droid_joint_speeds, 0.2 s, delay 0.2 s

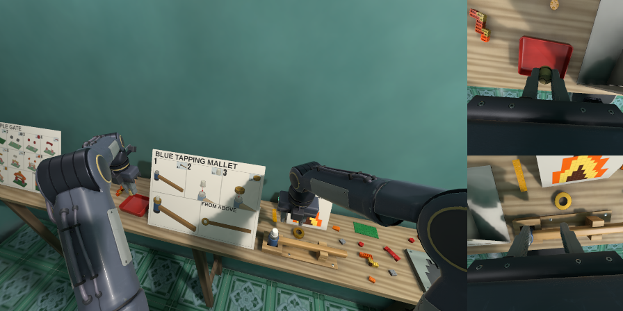R joints -32 34 -12 96 -19 53 32, 482 -68 120, 12 0 -99, 0 -100 0, 48. L joints 25 37 -19 61 -5 71 -38, 477 555 100, 0 0 -100, 0 -100 0, 19. Torso joints 452. Base. Camera 57 23 680, 78 20 -60, 25 -97 0

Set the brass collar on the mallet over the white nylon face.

[0.18, 0.25, -0.01, -0.03, 0.04, -0.18, -0.12, 0.49, 0.00, 0.00, 0.00, 0.01, 0.00, 0.00, 0.00, 1.00, 0.000, 0.000, 0.000, 0.00]
